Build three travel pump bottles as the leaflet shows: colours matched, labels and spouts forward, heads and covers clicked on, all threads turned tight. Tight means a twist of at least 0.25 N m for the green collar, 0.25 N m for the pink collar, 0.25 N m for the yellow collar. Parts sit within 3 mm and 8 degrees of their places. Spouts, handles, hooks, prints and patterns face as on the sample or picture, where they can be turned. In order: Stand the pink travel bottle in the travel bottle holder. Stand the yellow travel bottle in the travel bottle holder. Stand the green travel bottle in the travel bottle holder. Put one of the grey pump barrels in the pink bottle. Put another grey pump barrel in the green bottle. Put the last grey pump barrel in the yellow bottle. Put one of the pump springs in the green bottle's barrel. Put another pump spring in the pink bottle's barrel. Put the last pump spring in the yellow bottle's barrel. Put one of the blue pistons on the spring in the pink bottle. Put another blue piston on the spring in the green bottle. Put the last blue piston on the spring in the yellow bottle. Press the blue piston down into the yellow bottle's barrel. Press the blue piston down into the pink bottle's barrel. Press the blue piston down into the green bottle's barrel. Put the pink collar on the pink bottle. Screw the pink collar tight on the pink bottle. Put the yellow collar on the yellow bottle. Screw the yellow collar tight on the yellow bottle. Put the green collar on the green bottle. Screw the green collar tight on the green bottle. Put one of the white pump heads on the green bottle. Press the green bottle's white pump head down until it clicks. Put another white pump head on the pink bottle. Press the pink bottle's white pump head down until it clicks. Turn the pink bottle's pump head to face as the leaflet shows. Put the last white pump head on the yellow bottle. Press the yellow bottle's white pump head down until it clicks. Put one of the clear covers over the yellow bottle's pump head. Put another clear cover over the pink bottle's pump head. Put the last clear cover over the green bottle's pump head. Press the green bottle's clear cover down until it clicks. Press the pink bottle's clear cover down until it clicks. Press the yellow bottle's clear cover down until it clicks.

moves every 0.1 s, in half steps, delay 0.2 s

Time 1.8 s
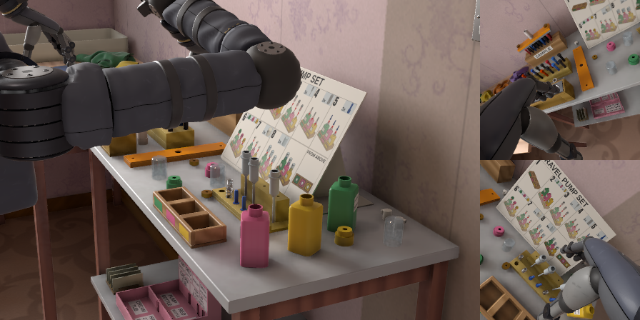C520 R485585580500600500574500567096t515488623i521606624m504606625r487607622l472604602e510555495 L392582630500600500426500433096t515512623i521394624m504394625r487393622l472396602e311581606

B512500500
B528500499
B542500499
L511506510 B548500499
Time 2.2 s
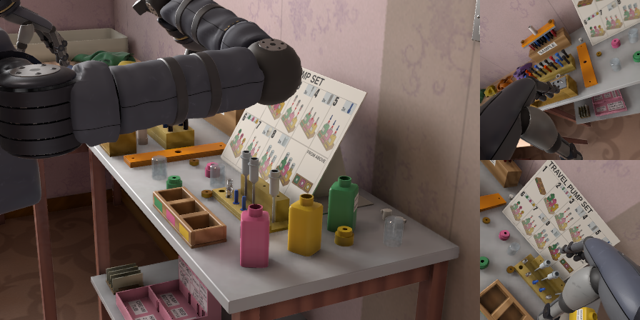C520 R485584583501600500572499569096t515488623i521606624m504606625r487607622l472604602e511555501 L391581631501600500428501431096t515512623i521394624m504394625r487393622l472396602e309581604

B545500499
B534500500
B518500500
hold
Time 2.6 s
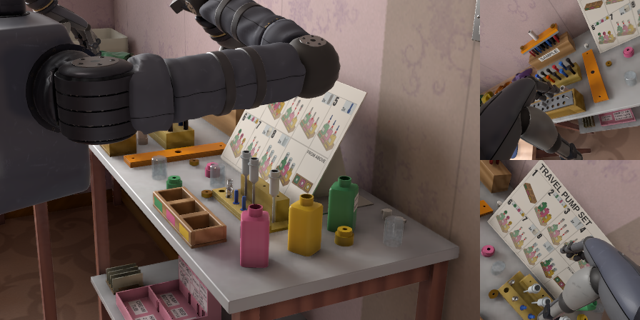C520 R501586598500600499573501569096t515488623i521606624m504606625r487607622l472604602e525555513 L407583646500600499427499431096t515512623i521394624m504394625r487393622l472396602e323580617

hold
hold
hold
hold
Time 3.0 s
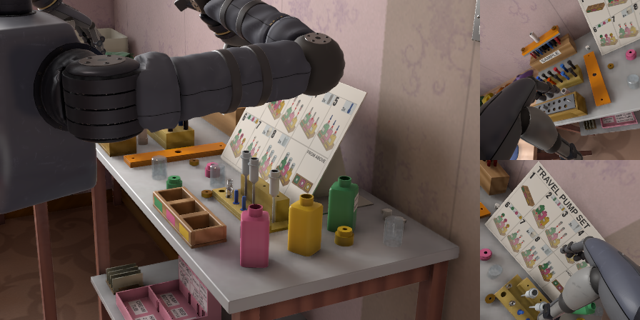C520 R501585598500600500573500569096t515488623i521606624m504606625r487607622l472604602e528555516 L408582647500600500427500431096t515512623i521394624m504394625r487393622l472396602e326580621

hold
hold
hold
hold
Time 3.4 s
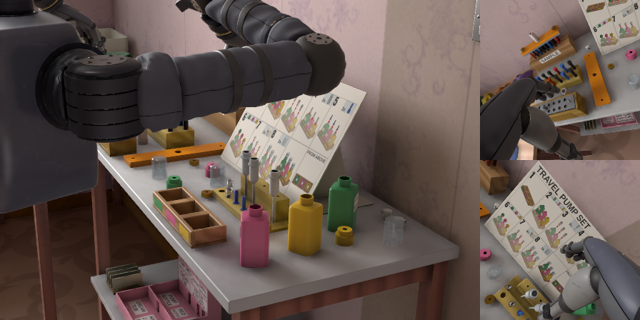C520 R502585599500600500573500569096t515488623i521606624m504606625r487607622l472604602e528555516 L408582647500600500427500431096t515512623i521394624m504394625r487393622l472396602e326580621

hold
hold
Ri501500500r500487501l500497502
Ri502500500m501500500r500460494l502476507
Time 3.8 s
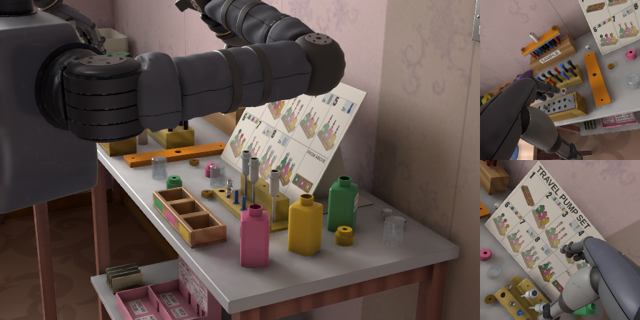C520 R502585599500600500573500569096t515488623i521606624m504606625r487607622l472604602e528555516 L408582647500600500427500431096t515512623i521394624m504394625r487393622l472396602e326580621

Ri502500500m502500500r502440468l506444494
Rm502500500r503451451l507441464
Rr502478455l504465454
Rr501496477l501493469
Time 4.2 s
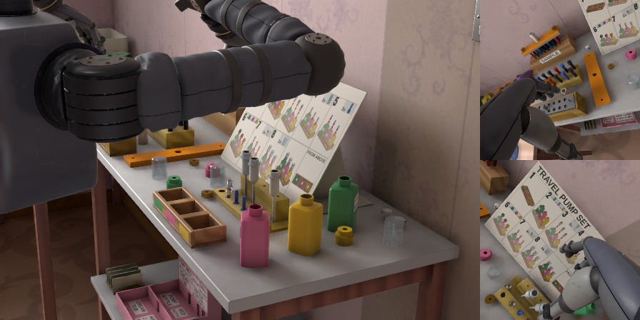C520 R501585599500600500573500569096t515488623i523605624m505606625r488550601l476558604e528555516 L408582647500600500427500431096t515512623i521394624m504394625r487393622l472396602e326580621

Rl500501487
Rt500501501i500497501m500498500r500501497l501501495
R502500485500510500500t500510501i500487501m500490500
R503500464500524500500t500513501i500486501m500488500r500500499e505488488
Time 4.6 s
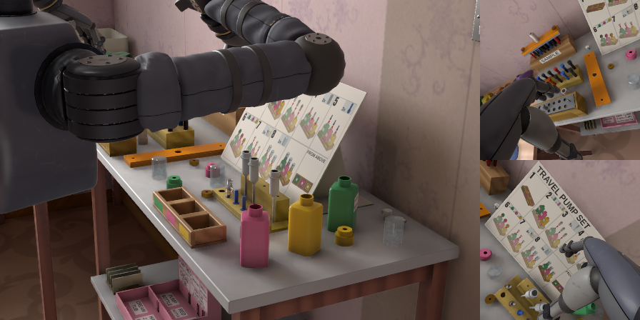C520 R501585599500600500573500569096t515488623i523605624m506606625r490540568l478539561e528555516 L408582647500600500427500431096t515512623i521394624m504394625r487393622l472396602e326580621

R505504437500540500500t500515501i501489500m500488500e507462478
R505512414500554500500t500513500i501490500m500488500e508444467
R508520401500562498500t500513500i500489500m500488500e506442466
R508524399498564499500t500513500i500489500m500488500e502438467
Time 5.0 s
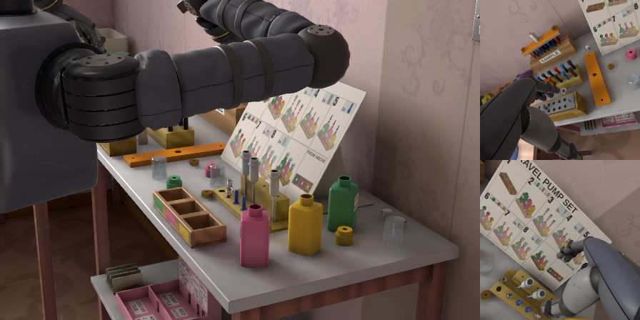C520 R502586589500600500586500551072t515503624i524590626m506592625r490540566l479539560e529552514 L408582647500600500427500431096t515512623i521394624m504394625r487393622l472396602e326580621

R508528399498564500500t500511500i500490500m500488500e498440468
R508530399498566500500t500506499i500497499m500497499l500500499e496444468
R510534399498566500500t500498500i500498500m500499500e492446469
R508536401498564500500t500501500i500498500m500498500e490448469
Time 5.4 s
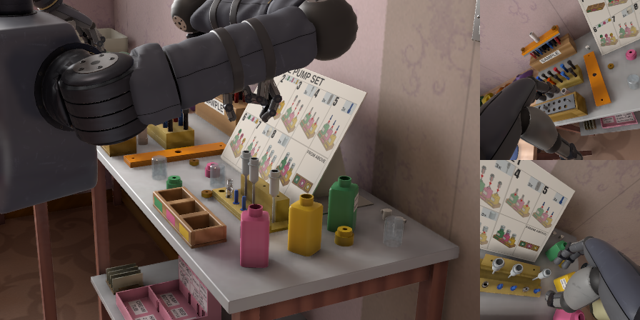C520 R504592567501600500600499506043t515518624i524576626m506577625r490540566l479539560e530539506 L408582647500600500427500431096t515512623i521394624m504394625r487393622l472396602e326580621

R508540401498564500500t501518497i499489499m500489498r500501498l500500499e487450472
R507544403498564500500t500503500i500498500m500497500r500501500l500500501e489454472
R508550407498560500500r500500501l500500501e492468475
R507556414498556500500m500503501e504498476
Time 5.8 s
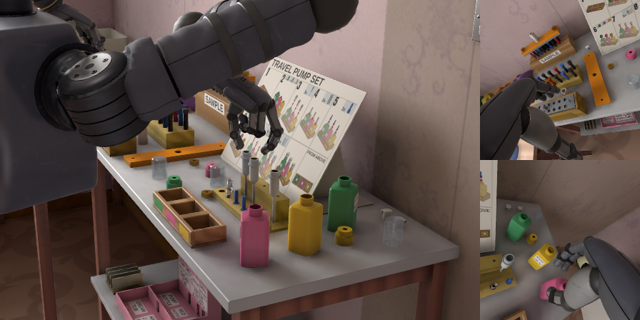C520 R506600546501600500591499460027t516527623i523569625m506571624r490540565l479539559e529528499 L408582647500600500427500431096t515512623i521394624m504394625r487393622l472396602e326580621

R506556435498542500500e513522484
R504552460498526500500
R501534481498512500500
R499512494500504500500
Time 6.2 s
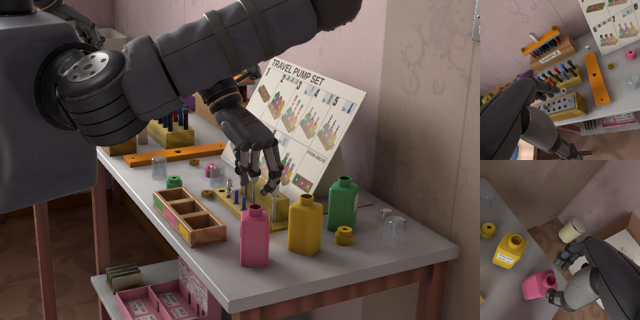C520 R507611530501600499571499430037t515521624i524573625m506573625r490540566l479539560e529527493 L408582647500600500427500431096t515512623i521394624m504394625r487393622l472396602e326580621

hold
hold
R500512500
R498524500
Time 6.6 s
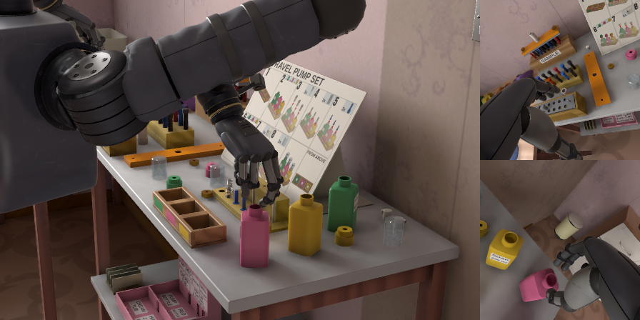C520 R507614529501600499569499427037t515521624i524573625m506573625r490540566l479539560e531529493 L408582647500600500427500431096t515512623i521394624m504394625r487393622l472396602e326580621

R498530500
R498526500
R500516500
hold
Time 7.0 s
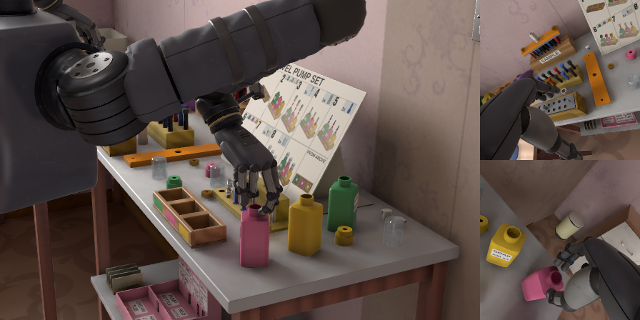C520 R507619529501600499569498428037t515521624i524573625m506573625r490540566l479539560e531532495 L408582647500600500427500431096t515512623i521394624m504394625r487393622l472396602e326580621

hold
hold
Rt500505500i500495500m500495500
hold
Rt500505500i500494500m500495500
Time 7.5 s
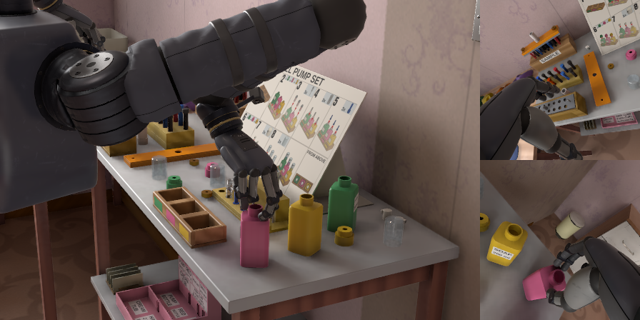C520 R507621529501600499569499428037t515521624i524573625m506573625r490540566l479539560e531533496 L408582647500600500427500431096t515512623i521394624m504394625r487393622l472396602e326580621

Rt500504500i500494500m500495500
Rt500504500i500494500m500495500
Rt500504500i500494500m500495500
Rt500501500i500494500m500495500
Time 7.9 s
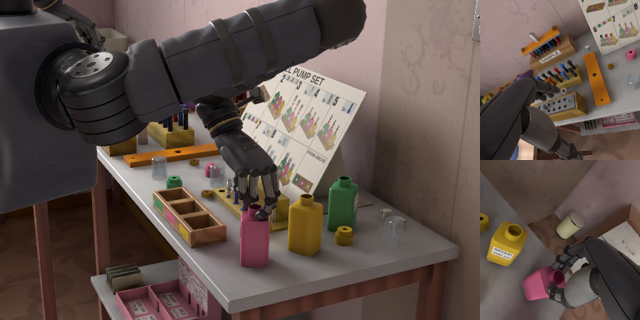C520 R507621529501600499569499428023t515527624i524565626m506566625r490540566l479539560e531533496 L408582647500600500427500431096t515512623i521394624m504394625r487393622l472396602e326580621

Ri500498500m500499500
Rt501509497i499496498m500498498r500500498l500500499
Rt502518495i498494497m500495497r500500497l501500497
Rt502521493i498491496m500492496r500500497
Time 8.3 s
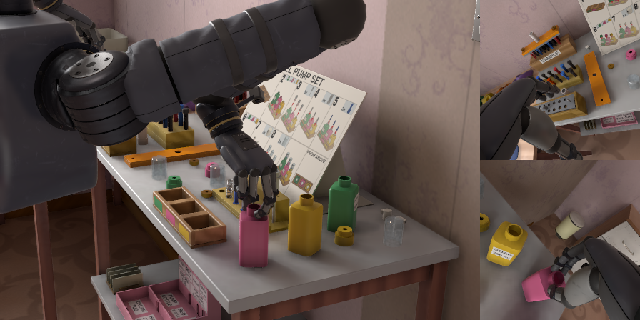C520 R507620529501600499569499428020t515527625i524561626m506563625r490540566l479539560e531533496 L408582647500600500427500431096t515512623i521394624m504394625r487393622l472396602e326580621

Rt502519494i498490497r500500497l501501497
R499490502m500491497r500500497
R495474505r500500497l500500498
R483460521500494500500r500500497l500500498
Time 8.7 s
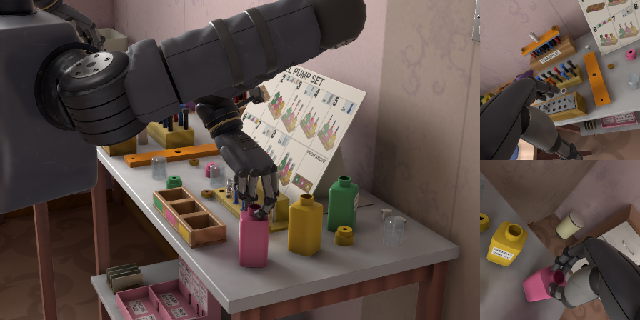C520 R507620529501600499569499428017t515530624i524562625m506563625r490540562l479540556e531533496 L408582647500600500427500431096t515512623i521394624m504394625r487393622l472396602e326580621

R464450544500484500500
R446452565498478500500t501518494r500501497l500501498e464466569
R435462578500474500500e453470584
R430474584500472500500e440466589
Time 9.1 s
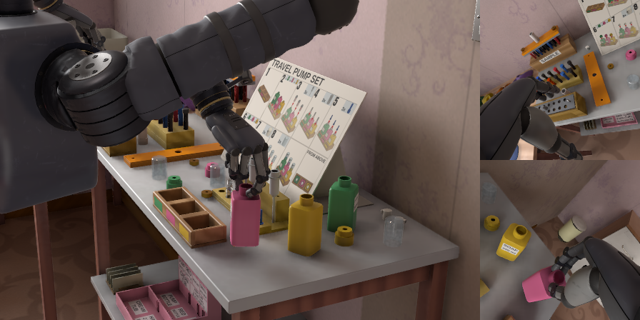C520 R502611535501600499574499433017t515530624i524562626m506563625r490540559l479540554e529529500 L408582647500600500427500431096t515512623i521394624m504394625r487393622l472396602e326580621

R430482584500472500500r499501499l500501498e431464587
R430488584500470500500e432478583
R430496584500470500500e439498577
R440506575502474501500m499491496r500501499
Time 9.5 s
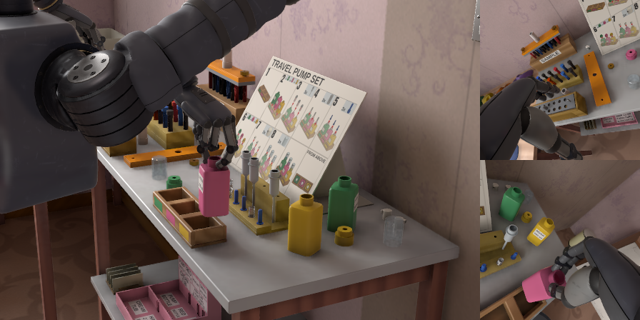C520 R487606553502600498586498450017t515530624i524561626m506563625r490541557l478541552e516521519 L408582647500600500427500431096t515512623i521394624m504394625r487393622l472396602e326580621

R456516556502482501500
R473516532500490502500e487526530
R488508511e499520513
R500502500502498500500e502508501
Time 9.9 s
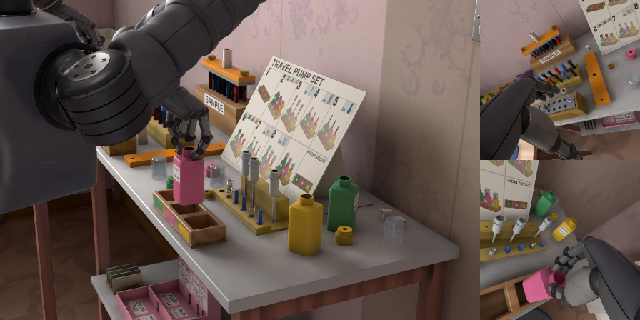C520 R475608568502600499594498465017t515530624i524561626m506563625r490542556l478542551e505523533 L408582647500600500427500431096t515512623i521394624m504394625r487393622l472396602e326580621

hold
hold
R500514500501504498500e506522509
R502526501503506495500e510544516
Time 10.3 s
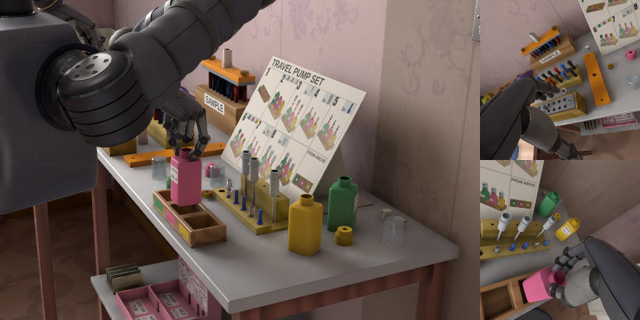C520 R474609568502600499594498466017t515530624i524561626m506563625r490542556l478542551e505525535 L408582647500600500427500431096t515512623i521394624m504394625r487393622l472396602e326580621

R502534501501504496500e516556515
R502534500e515556511
R500532498e512544507
R500528498e508538506
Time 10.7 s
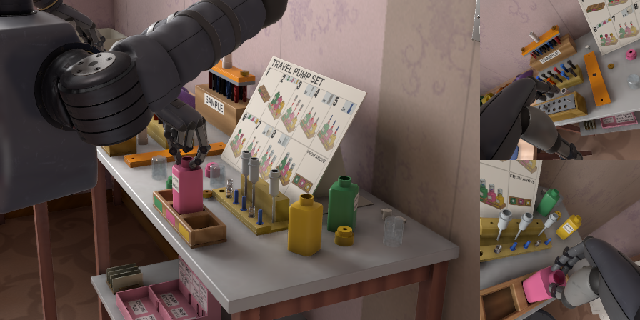C520 R475614569504600500593496463017t515530624i524561626m506563625r490542556l478542551e507533537 L408582647500600500427500431096t515512623i521394624m504394625r487393622l472396602e326580621

R500518500e503526505
hold
hold
hold
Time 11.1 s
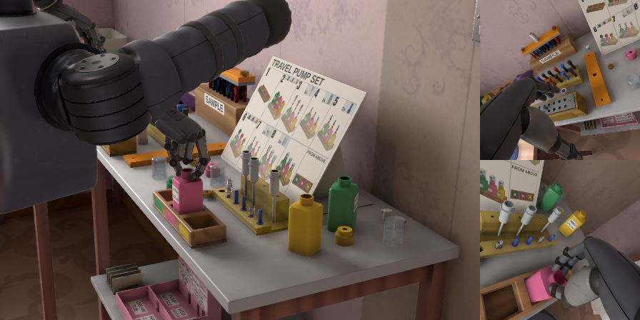C520 R475619569505600500593496463017t515530624i524561626m506563625r490542556l478542551e509541538 L408582647500600500427500431096t515512623i521394624m504394625r487393622l472396602e326580621

Rt501514496i499492497m500493497
Rt500505499i500497499m500498499
Rt500499500i500501500m500501500
Rt500498500i499502500m500502500
Rt500497500i499503500m500503500
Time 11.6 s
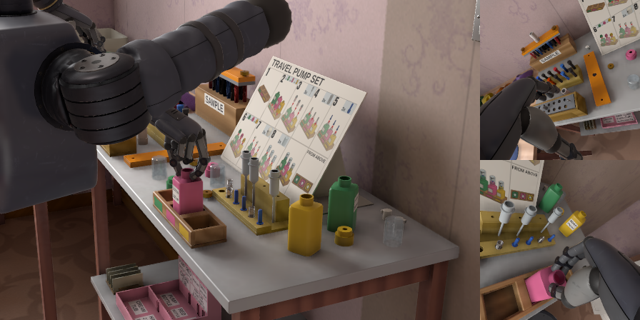C520 R475619569505600500593496463017t515530624i524562625m506563625r490542556l478542551e509541538 L408582647500600500427500431096t515512623i521394624m504394625r487393622l472396602e326580621

Rt500496500i500504500m500504500
Rt500491500i500510500m500508500r500500503l500498504
Rt500490500i500508500r500499504l500499503
Rt500491500r500500505l501498506
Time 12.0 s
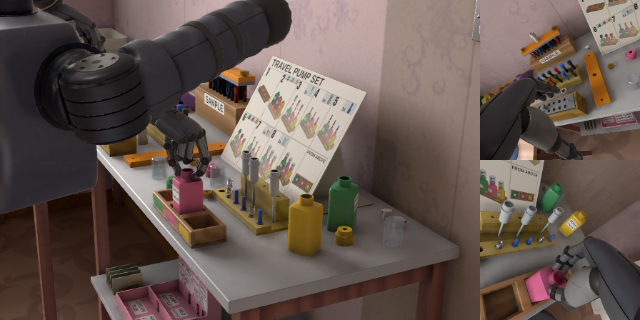C520 R475619568505600500593496463024t515527624i523565626m506567625r490542556l478542551e509541538 L408582647500600500427500431096t515512623i521394624m504394625r487393622l472396602e326580621

Rt500498500m501501500r500500504
R500498500t500502501r500500503l500500503
R502480500r500500502l500500502e495472495
R509460496500504500500t500502500r500500502l500500502e496446484
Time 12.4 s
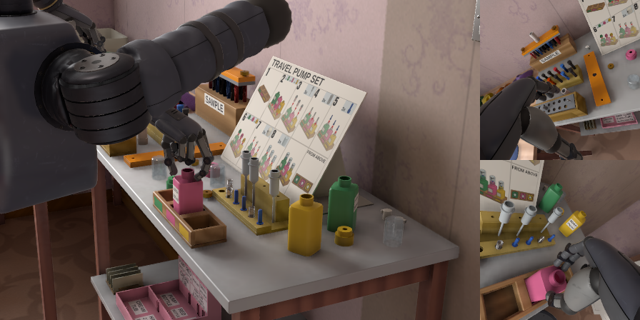C520 R475619569505600500593496463041t515517624i523573626m506573625r490542562l479539557e509541538 L408582647500600500427500431096t515512623i521394624m504394625r487393622l472396602e326580621

R538458480500516500500e521454462
R569468464500530502500r500499501e545474441
R590484455500540502500r500499501
R597494453500544502500
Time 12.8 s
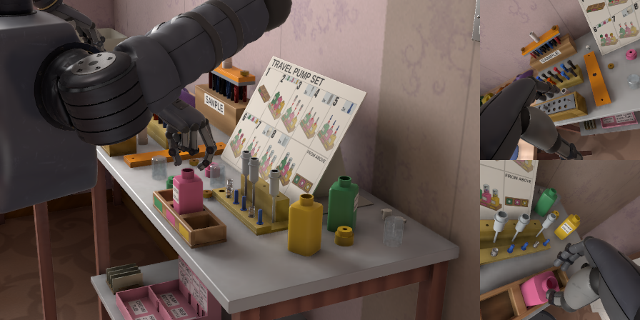C520 R478613567505600500591496459038t515520624i523573626m507573625r490542564l478539559e510534535 L408582647500600500427500431096t515512623i521394624m504394625r487393622l472396602e326580621

R595498453500544502500r500499501e541478426
R594502454500542502500e531474428
R592504454500542500500
R594506454498542500500
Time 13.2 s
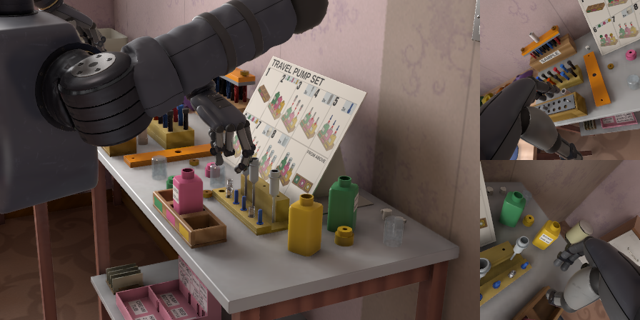C520 R498611557502600500574498433038t515520624i523573626m507573625r490541566l478539559e521531518 L408582647500600500427500431096t515512623i521394624m504394625r487393622l472396602e326580621

R595510453498542500500
R592512454500540500500
R573512463500534500500
R551510475498524500500
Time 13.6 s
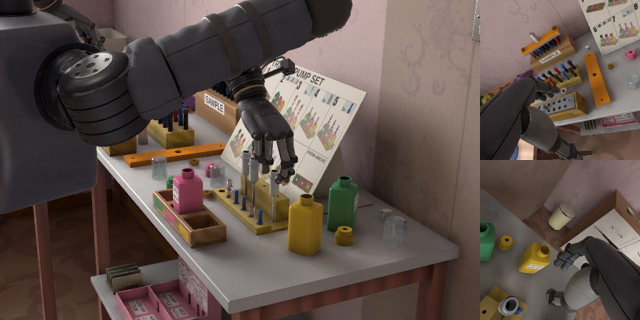C520 R518612547501600499549498413038t515520624i523573626m507573625r490540566l478539559e529531503 L408582647500600500427500431096t515512623i521394624m504394625r487393622l472396602e326580621

R526506487498512500500
hold
R500500500
hold
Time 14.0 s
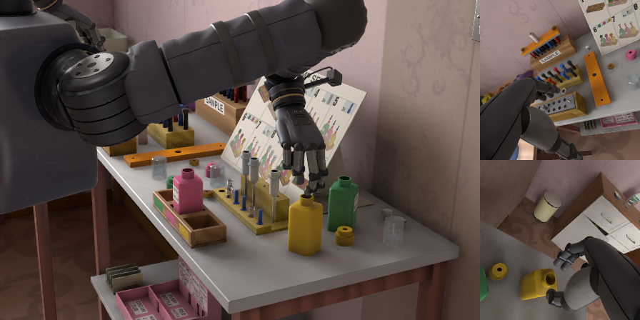C520 R530614541500600498532498405038t515520624i523573626m507573625r490540566l478539559e532534496 L408582647500600500427500431096t515512623i521394624m504394625r487393622l472396602e326580621

R500502500
R500512502501500498500
R499522502
R498528500
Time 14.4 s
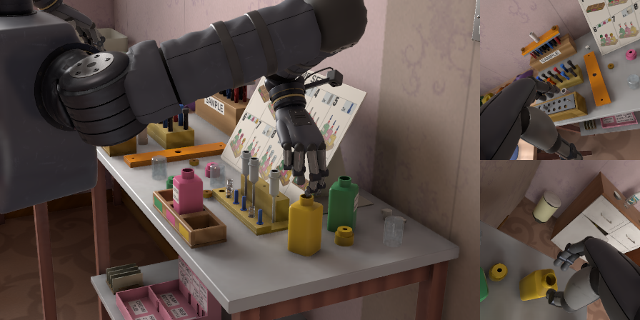C520 R530614541500600498532498405038t515520624i523573626m507573625r490540566l478539559e532535496 L408582647500600500427500431096t515512623i521394624m504394625r487393622l472396602e326580621

R500526498
R500516500
R500506500
hold
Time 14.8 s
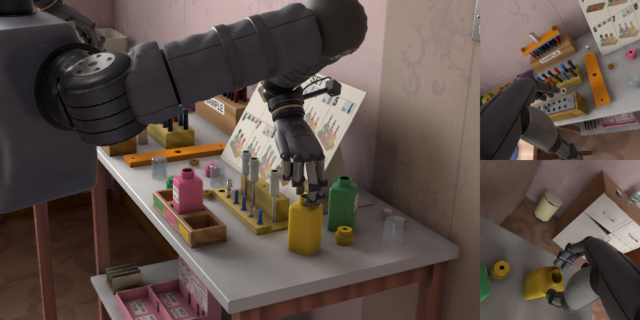C520 R530620541501600498532498405038t515520624i523573626m507573625r490540566l478539559e532537497 L408582647500600500427500431096t515512623i521394624m504394625r487393622l472396602e326580621

hold
Rt500505500i500494500m500495500
hold
Ri500494500m500495500
Rt500504500i500494500m500495500
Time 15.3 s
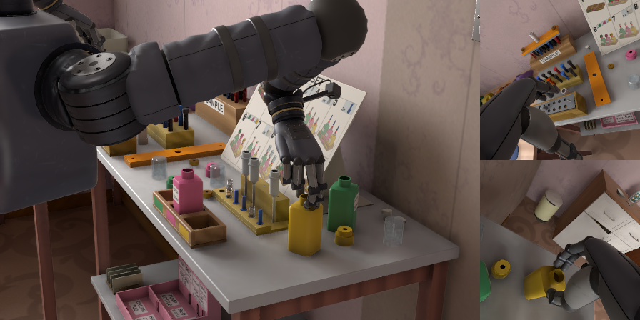C520 R530620541501600498532498405033t515522624i523570626m507571625r490540566l478539559e533538498 L408582647500600500427500431096t515512623i521394624m504394625r487393622l472396602e326580621

Ri500494500m500495500
Rt500504500i500494500m500495500
Rt500504500i500494500m500495500
Rt500499500i500499499m500495500
